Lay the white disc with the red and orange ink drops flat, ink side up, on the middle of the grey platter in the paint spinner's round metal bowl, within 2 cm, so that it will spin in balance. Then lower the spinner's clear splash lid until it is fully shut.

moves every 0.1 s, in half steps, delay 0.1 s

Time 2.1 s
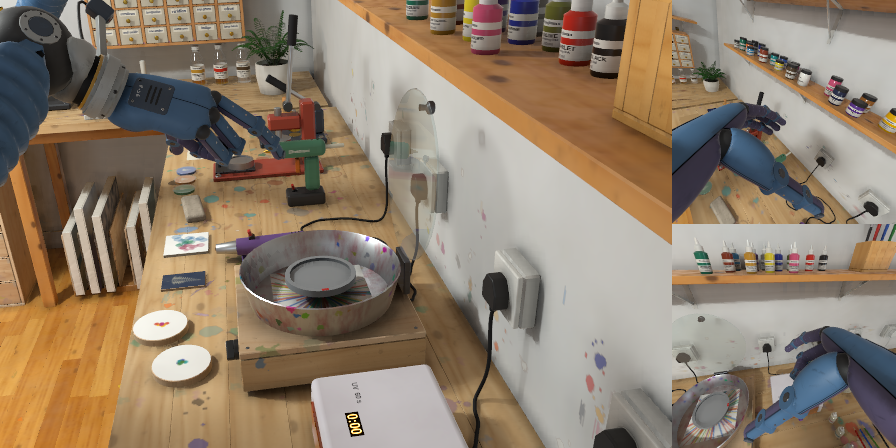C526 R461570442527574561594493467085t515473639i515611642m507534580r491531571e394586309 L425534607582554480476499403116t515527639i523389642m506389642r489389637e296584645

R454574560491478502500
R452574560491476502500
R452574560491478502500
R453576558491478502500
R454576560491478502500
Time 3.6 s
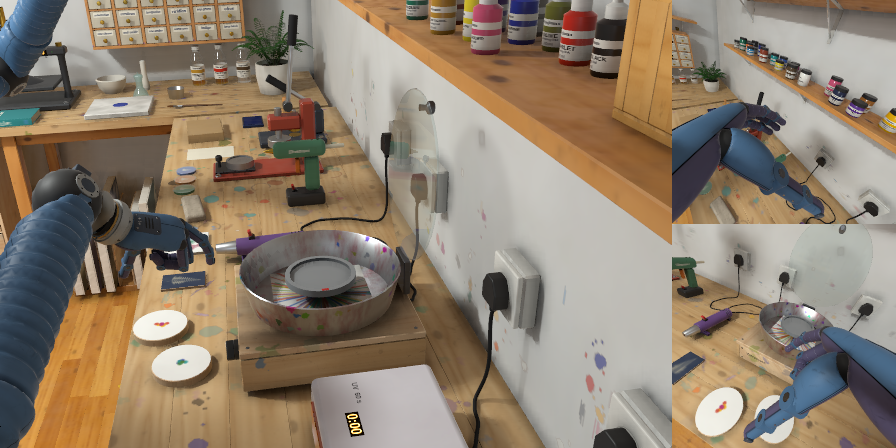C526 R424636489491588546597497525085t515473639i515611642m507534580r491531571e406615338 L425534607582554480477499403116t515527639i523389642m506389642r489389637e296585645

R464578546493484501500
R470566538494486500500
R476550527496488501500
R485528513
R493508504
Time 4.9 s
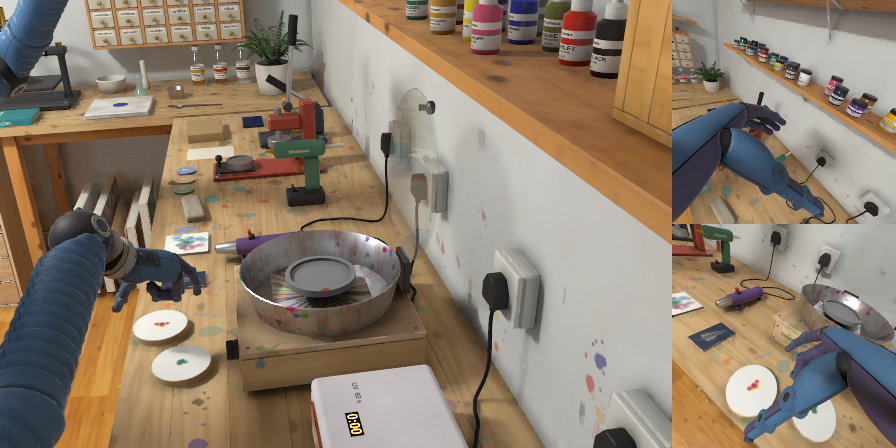C526 R415655500484590539593500537085t515473639i515611642m507534580r491531571e406623346 L425534607582554480477499403116t515527639i523389642m506389642r489389637e296585645

hold
hold
hold
R495514507t500503501i500497500
R492534515t500505502i500495500
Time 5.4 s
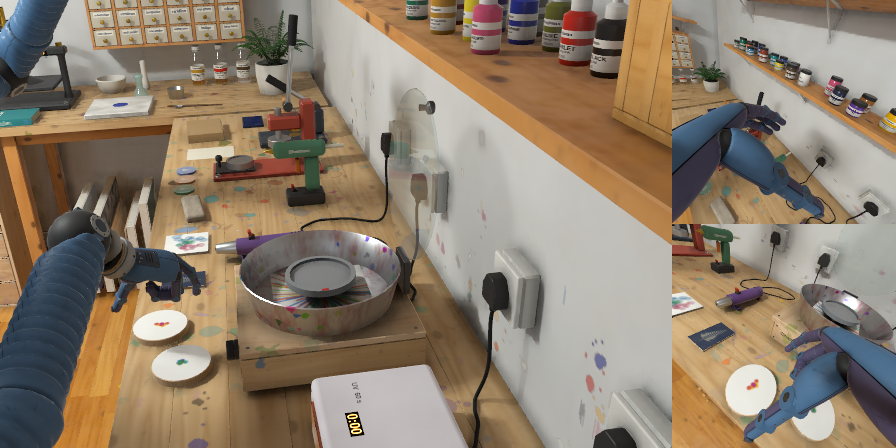C526 R415656500484591539593500537084t515473639i515610642m507534580r491531571e406623346 L425534607582554480476499403116t515527639i523389642m506389642r489389637e296585644

R489550521t500505502i500495500
R488554522t500505502
R489548518t500510503i500492501m500500498r500500498
R491538514500498500500t500502500i500497500m500500501r499500500
R494530508t500503500i500496500m500500501r500500501
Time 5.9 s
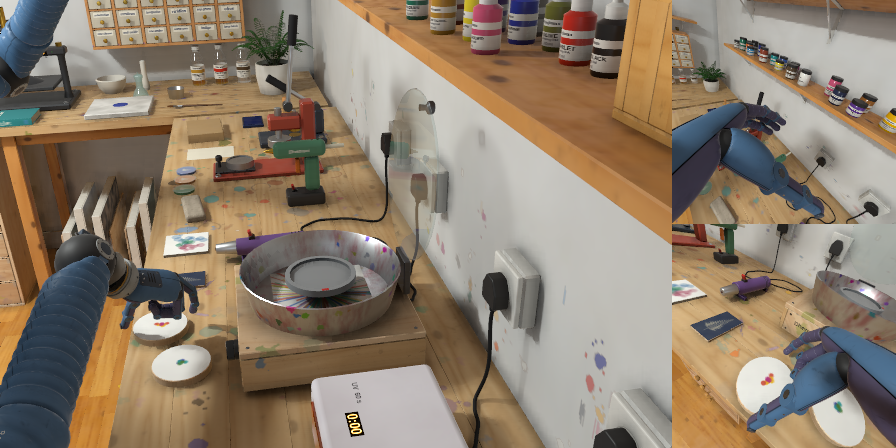C526 R413669505484591539593500538068t515484643i515600643m507534579r491531569e404631351 L425534607582554480476499403116t515527639i523389642m506389642r489389637e296585644

R494526505i500497499r500500501
R497514503t500503500i500496500
Rt500503499i500495500
R499496499t499500500i500498500
Rt500507502i500490501m500500498r500500498
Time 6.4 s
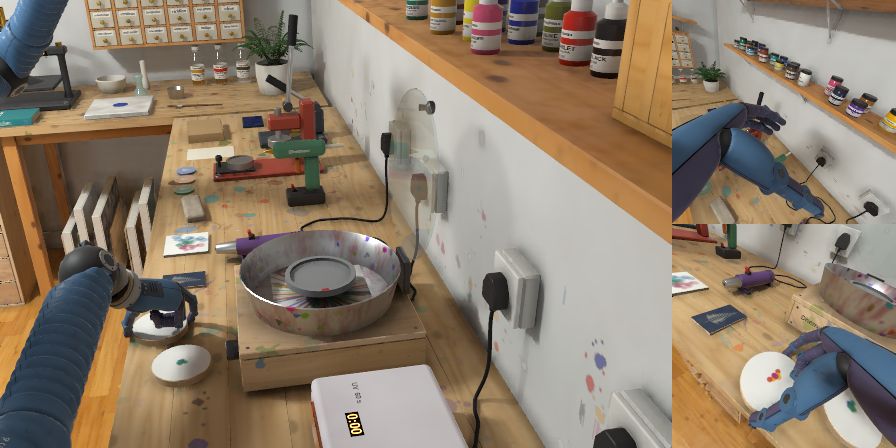C526 R412673506484591539592500538066t515485641i515597642m507534581r491531571e403633352 L425534607582554480476499403116t515527639i523389642m506389642r489389637e296585644

Rt500515503i500483500m500500496r500500496
Rt501521503i501480499m500500496
R499492499m500500496r500500496
R499474499t501521503i501479499m500500496r500501496
R501450499m500500496
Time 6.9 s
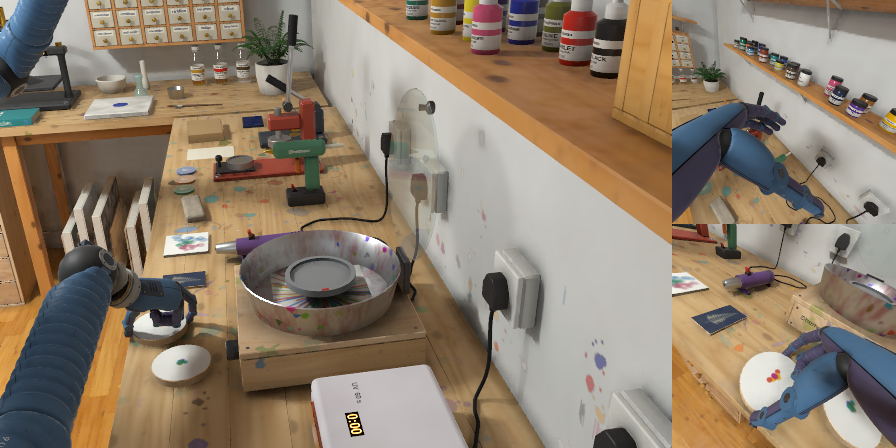C526 R412672506483591539592500538064t515486642i515595642m507534575r491532565e404633352 L425534607582554480476499403116t515527639i523389642m506389642r489389637e296585644

R510426496m500500496r500501497
R516410494m500500496r500501497
R523400493
R526396493m500501496r500501497
R533398492
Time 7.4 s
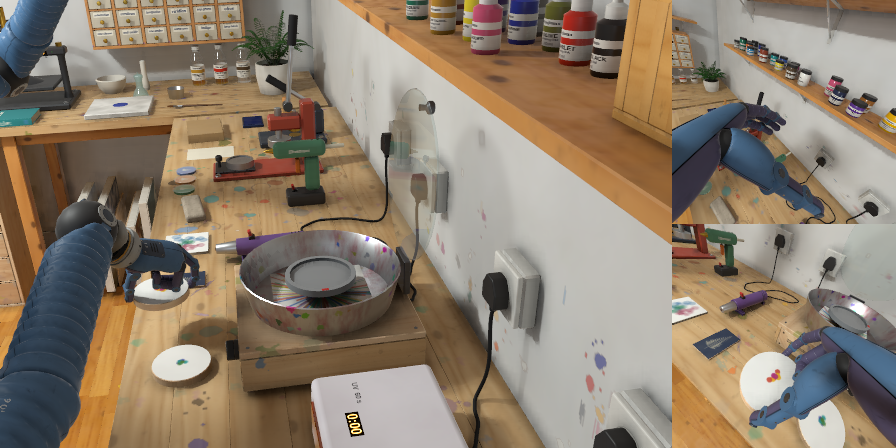C526 R417649506484591539593500538064t515486642i515595642m507535569r491533560e410620353 L425534607582554480476499403116t515527639i523389642m506389642r489389637e296585644

R542402489500502500500
R559414485500508500500t502520502m500502499r500502499
R573430483500512500500
R589452479500520500500
R595474477500526500500
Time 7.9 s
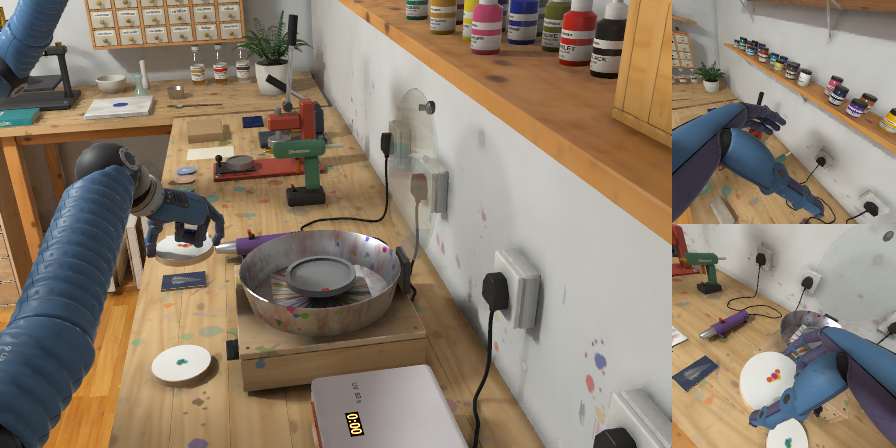C526 R435629502487591540596501529065t516487642i515595642m507537566r491536558e415607352 L425534607582554480476499403116t515527639i523389642m506389642r489389637e296585644

R598490477501528499500
R599498478500528497500
R600502477499526499500
R598502477500526500500
R593502478501526499500
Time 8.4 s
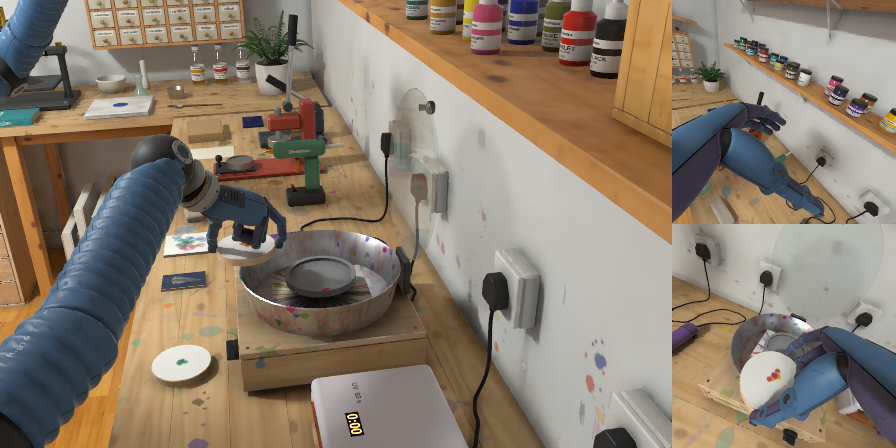C526 R462629497497591542600501505064t516487642i515596642m507537566r491536558e416605353 L425534607582554480477499403116t515527639i523389642m506389642r489389637e296585645

R585502480500524497500
R566502484500518497500
R546500488499512499500
R523498493499506499500
R507496496
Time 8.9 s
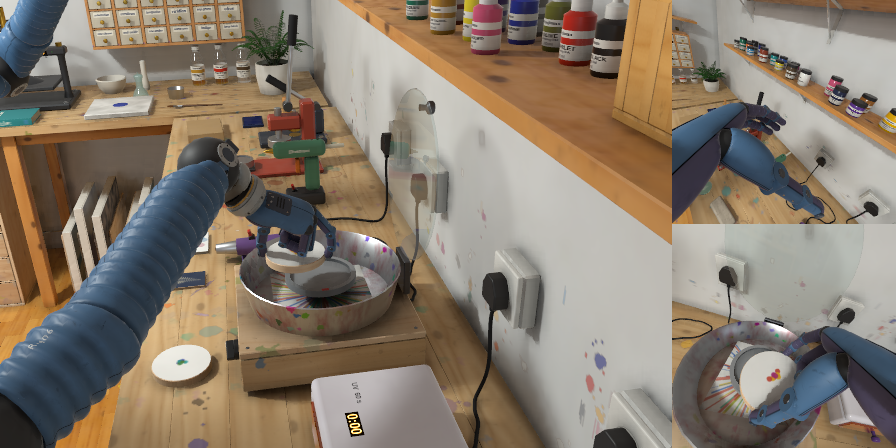C526 R479630494503591542600500491064t516487642i515596642m507537566r491536558e417604356 L425534607582554480476499403116t515527639i523389642m506389642r489389637e296585645

R500498497501502499500
R497496497
hold
hold
R511506509
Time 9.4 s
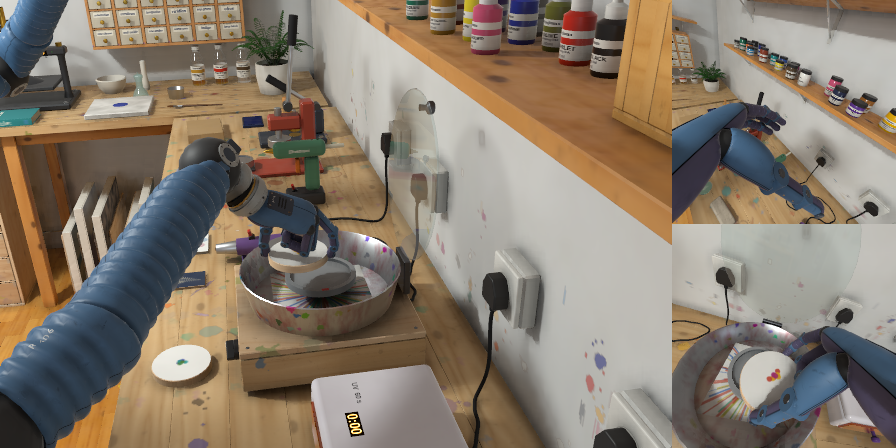C526 R479630494504591542600500490064t516487642i515596642m507537566r491536558e417605356 L425534607582554480476499403116t515527639i523389642m506389642r489389637e296585645

R524516521
R530524530
R531526531
R524528521
R514526512t500519502i501477499
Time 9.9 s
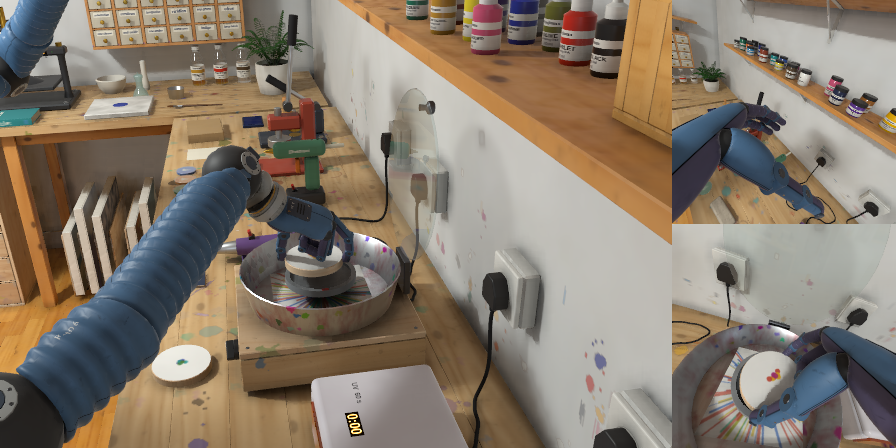C526 R486637501504591542600500491064t516487642i515596642m507537566r491536558e418607364 L425534607582554480476499403116t515527639i523389642m506389642r489389637e296585644

R504522502
R500518497
R499510499
R499502499
hold
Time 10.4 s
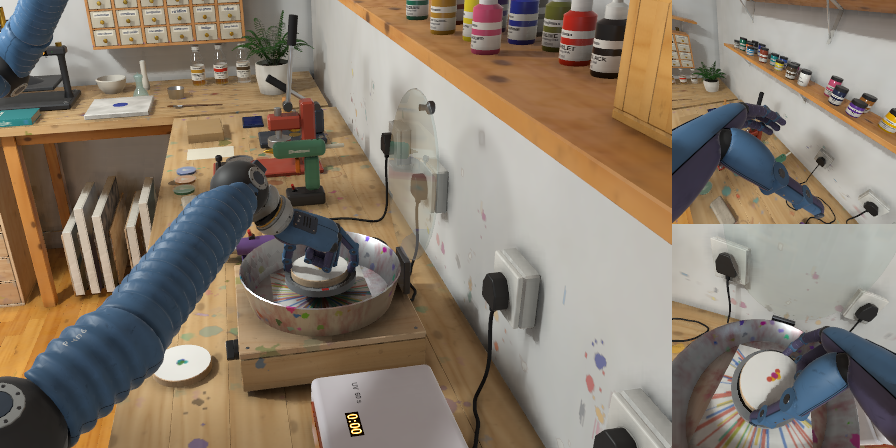C526 R487642502504591542600500490064t515487642i515596642m507537566r491536558e418609365 L425534607582554480477499403116t515527639i523389642m506389642r489389637e296585644

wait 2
Rt500514502i500483500
Rt500505501i500494500
Rt500499500i500501500
hold
Rt500500501i500501500
hold
Rt500500501i500503500
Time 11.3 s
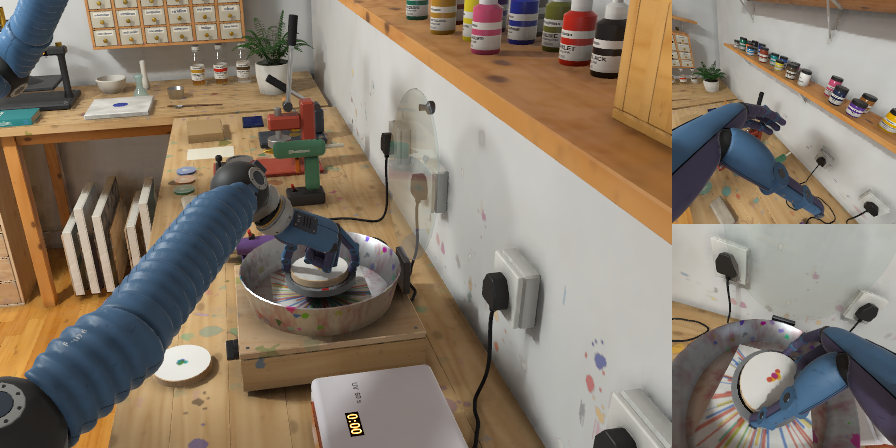C526 R487642501504591542600500490068t515485642i515598642m507537566r491536558e418609365 L425534607582554480476499403116t515527639i523389642m506389642r489389637e296585645

Rt500498499
hold
Ri500501500m500499501r500499501
R497494497t500497499i500503500m500498506r500498506
R497472497m500497509r500496508e502498509
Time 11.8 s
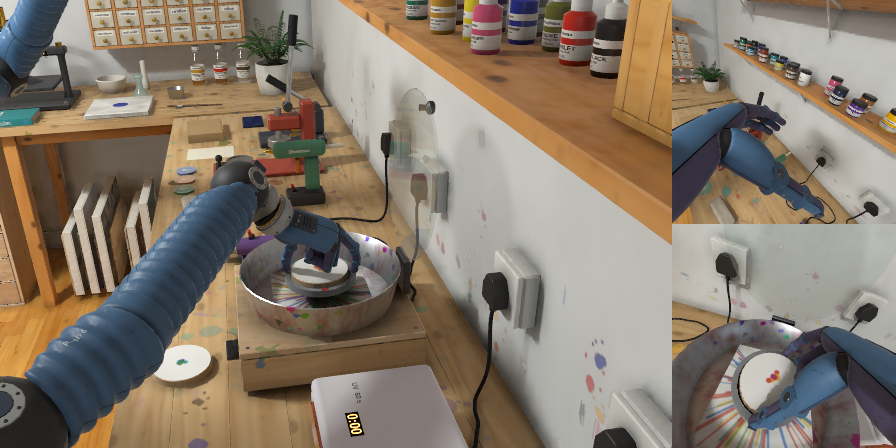C526 R487642501504591542600500490071t515483642i515601642m507537567r491535559e418609365 L425534607582554480477499403116t515527639i523389642m506389642r489389637e296585644

R497448494m500498509r500497508
R498424480507502496500t500498500m500500507r500499506
R501410462516504494500m500500505r500500504
R500404443523504490500
R499404436529504487500
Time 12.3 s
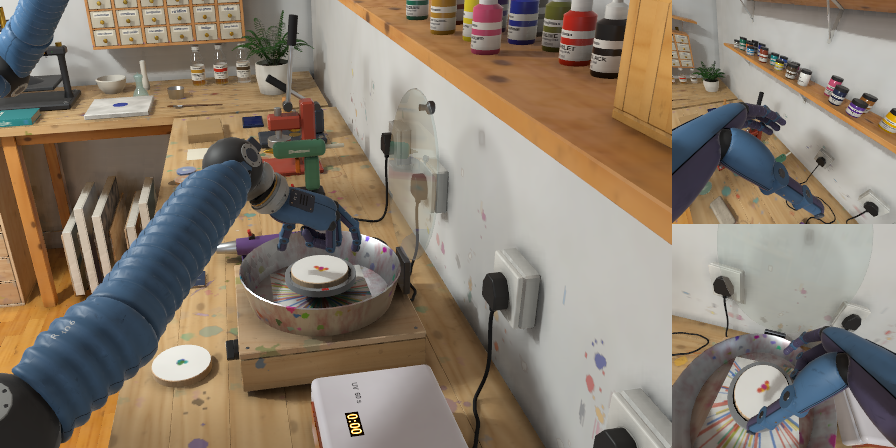C526 R487625497508587549599497488075t514479641i515604642m507534579r491532570e417605356 L425534607582554480476499403116t515527639i523389642m506389642r489389637e296584644

R499412436529506487500
R500420441526506487500
R500436452520504490500
R499454466516502494500
R498474483
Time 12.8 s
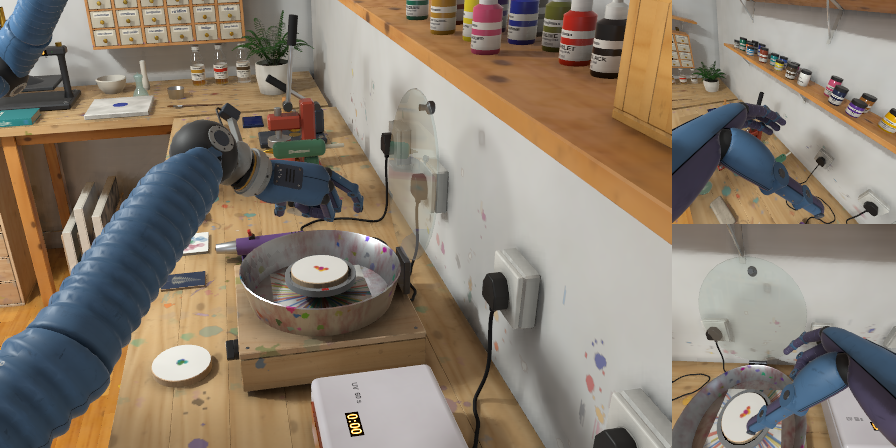C526 R488605483519573566598490483074t514479641i515604642m507534580r491532570e411605341 L425534607582554480476499403116t515527639i523389642m506389642r489389637e296584645

R499488493
L497496497
hold
hold
R515486492506502497500t501501500i500498500
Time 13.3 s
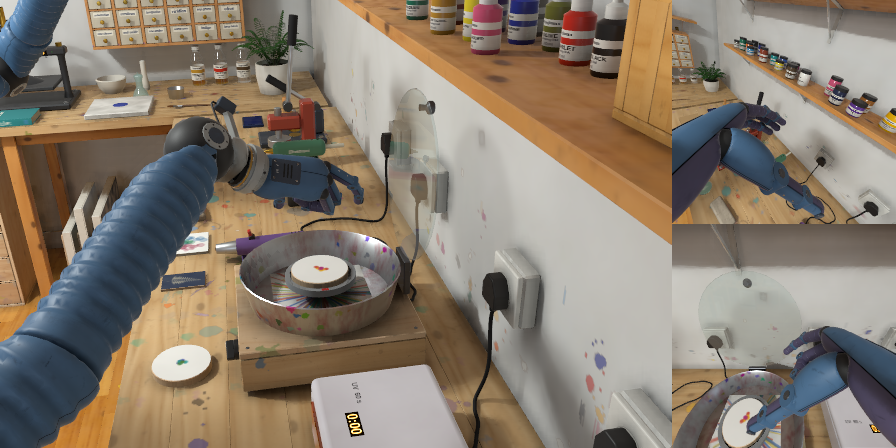C526 R488603482520571567598490482074t514479641i515604642m507534580r491532570e410604340 L425534607582554480476499403116t515527639i523389642m506389642r489389637e296584645

R533472486510502496500t501504500i500495500
R553460482513504494500t500507500i500492500
R566450478519506491500t500507503i500490500 L499496496
R576446477522506491500t500510500i500489500
R579444474522506491500t500510500i500489500
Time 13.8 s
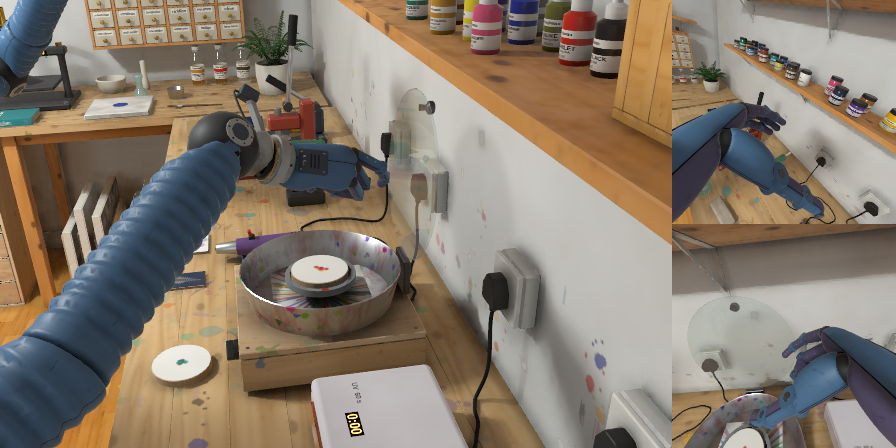C526 R504592478526560576597487477059t515489644i515591642m507534580r491532570e411604341 L425534607582554480477499403116t515527639i523389642m506389642r489389637e296584645

R581442476522506488500t500510499i500490500
R582446480522506488500t500506500i500490500
R585458490517504492500t500506498i500490500
R586472503512504495500t500506499i500495500
R561498532t500506500i500495500
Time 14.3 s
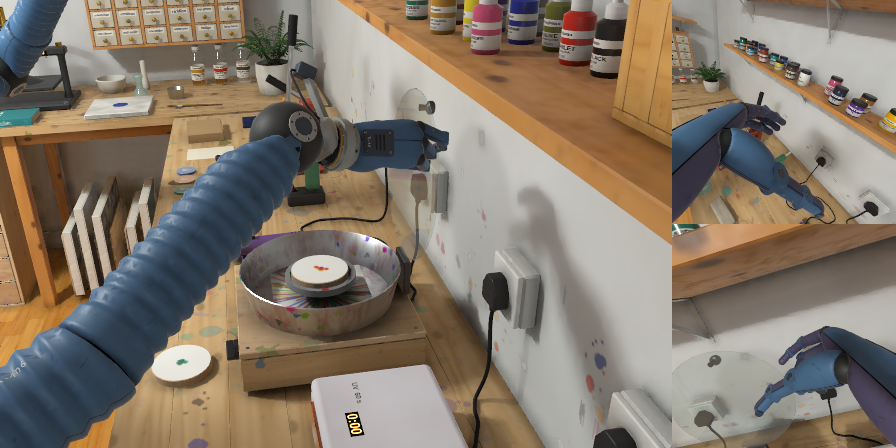C526 R527580476532545583595485472040t515499643i515576642m507534580r491532570e414603349 L425534607582554480477499403116t515527639i523389642m506389642r489389637e296584645

R528522555t500508501i500496500
R503526557t500505501
R494518541t499505501
R493508519t499505500
Rt499504500
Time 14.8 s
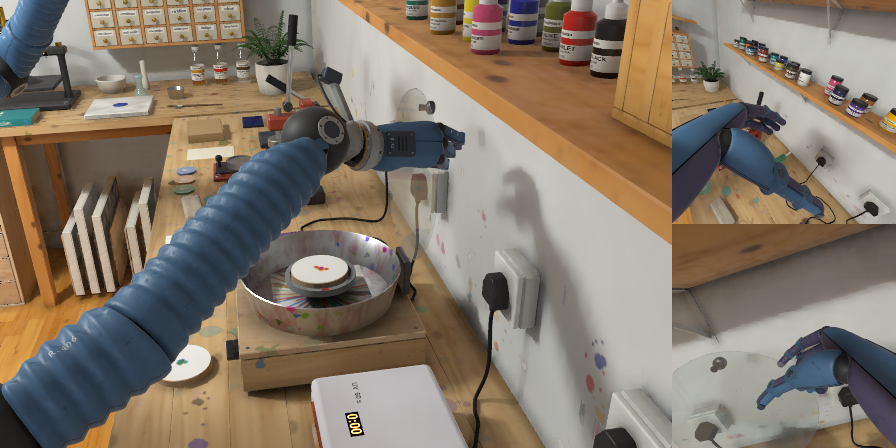C526 R530585488533545583594485471032t516507644i515572642m507535580r491532570e417606359 L425534607582554480476499403116t515527639i523389642m506389642r489389637e296584645

Rt499500500
Rt499503501i500496499m500499499r500500499
R495496497t499502500i499500500m500499501r500500501
R475496493499494496500i500498500m500499500r500500501
R454496488498486491500t499503500i500498500m500499497r500500498
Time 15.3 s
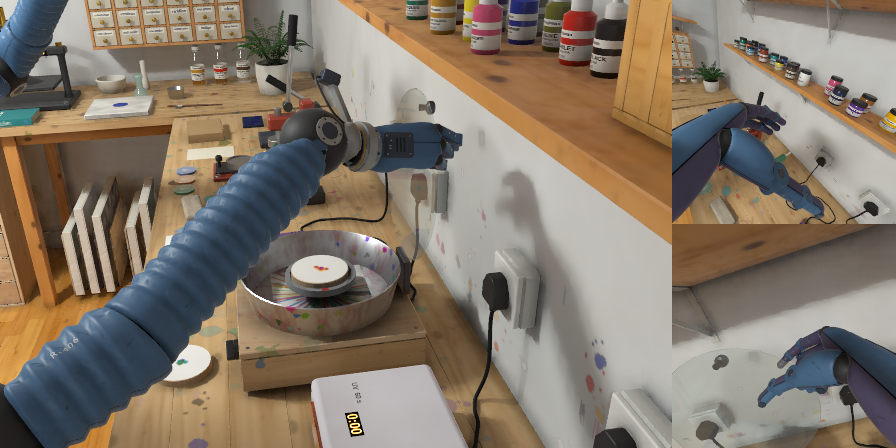C526 R529585488532545583595483472030t516508644i515570642m506535580r491532571e417606358 L425534607582554480476499403116t515527639i523389642m506389642r489389637e296584645

R437498481496478487500t499503500i500501500m500499501r500499500
R429498481494472484500t499502500i500502500m500499501r500500501
R426502480490470482500
R429506481488468481500
R432512481485468481500
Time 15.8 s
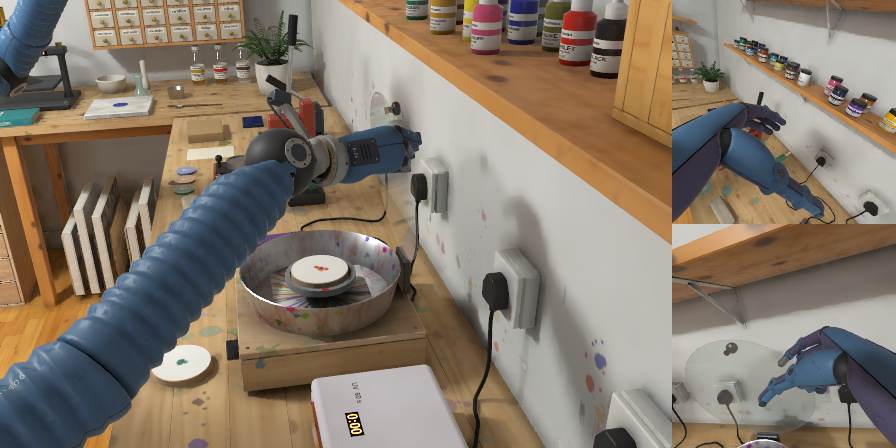C526 R510587483519548586595468496030t516510644i515573642m506536580r491531571e411604341 L425534607582554480476499403116t515527639i523389642m506389642r489389637e296584645

R432516481484470482500
R430522482481472482500
R431526484478474482500i500498500
R433532482477476483500
R434536484475478482500
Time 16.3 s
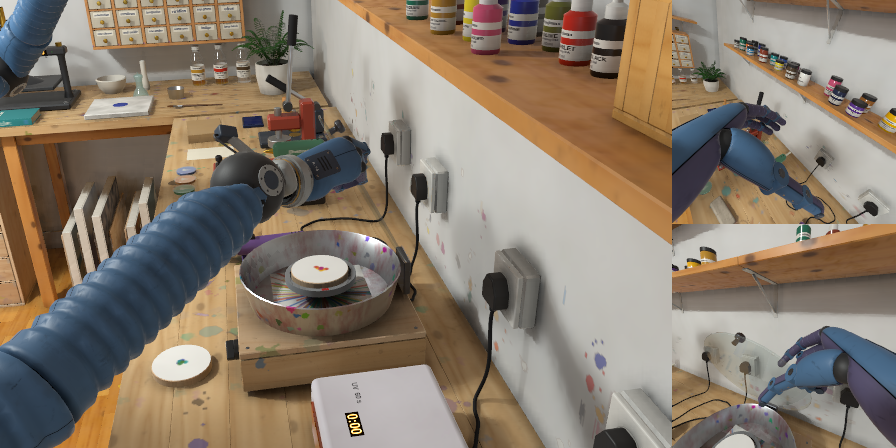C526 R492595479509560579585455525030t516510644i515573642m506536580r491532571e406592326 L425534607582554480476499403116t515527639i523389642m506389642r489389637e296584645

R436542485473480482500i501498499
R437546490471482483500
R440554490470484484500
R441558491468488483500i500499500
R447566492467492484500
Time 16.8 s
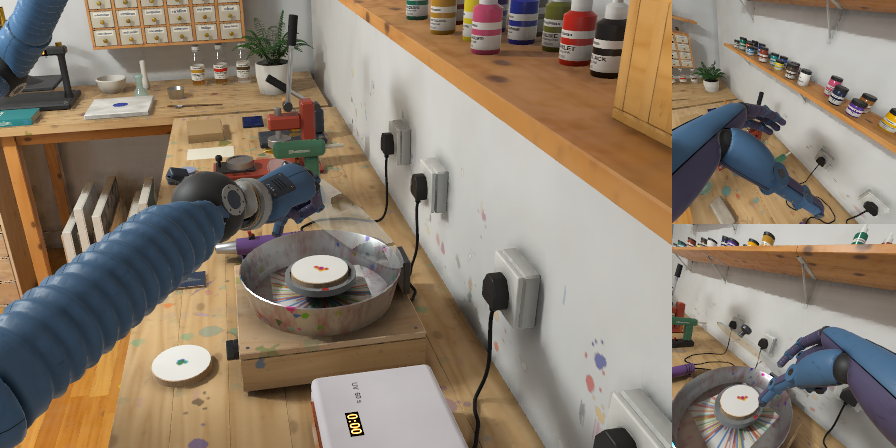C526 R476610475510578562572451550029t516510644i516571642m506536580r491532571e402586319 L425534607582554480476499403116t515527639i523389642m506389642r489389637e296584645

R451572496467496484500i499500500
R458576498467498484500e506512513
R463576501468502486500i500501500e509516516
R472564501474504489500
R482554500479504492500
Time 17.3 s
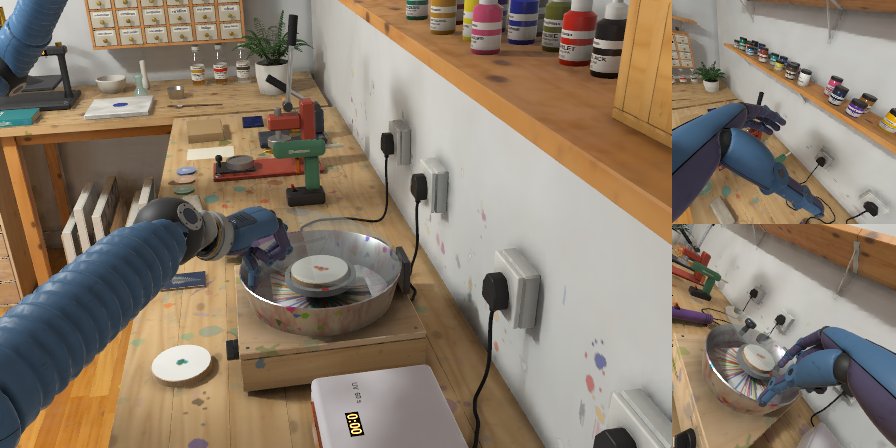C526 R467630474521590538566458563029t516510644i515572642m506536580r491532571e403590321 L425534607582554480476499403116t515527639i523389642m506389642r489389637e296584645

R489542499486504494500
R490534501489504494500 L497494497
R493528501490504495500
R494526500492504497500
R496514498
